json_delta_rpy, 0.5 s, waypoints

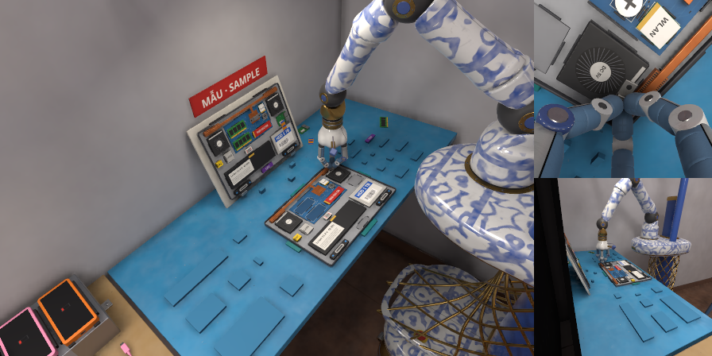R 491 71 35, 0 0 -100, 99 11 0, 3, tips 0 -9 146, 9 4 147, -9 5 147. Base. Camera 4 794 775, 56 -49 -67, -74 -67 -12

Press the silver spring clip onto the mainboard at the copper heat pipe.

{"arm": {"position": {"x": -3.3, "y": 11.8, "z": 15.9}, "rotation": {"roll": 0.0, "pitch": -0.5, "yaw": -0.5}, "grip": 0.00, "thumb": {"thumb_x": 0.0, "thumb_y": 2.1, "thumb_z": -0.9}, "index": {"index_x": -6.1, "index_y": -2.4, "index_z": -3.3}, "middle": {"middle_x": 7.7, "middle_y": -3.4, "middle_z": -4.1}}, "base": {"forward": 0.0, "left": 0.1, "turn_left": 0.0}}
